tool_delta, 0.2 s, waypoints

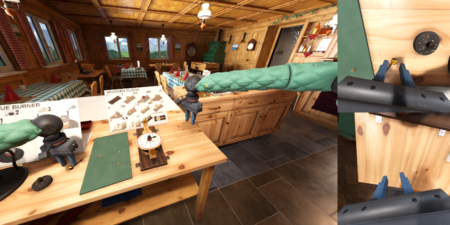R 123 344 573, 1 100 0, -65 0 76, 33. L -467 458 378, 0 100 0, -100 0 -9, 32. Base. Camera 496, 0 45 89, 100 0 0

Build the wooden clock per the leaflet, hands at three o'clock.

R500500500 L500501515 B500500500
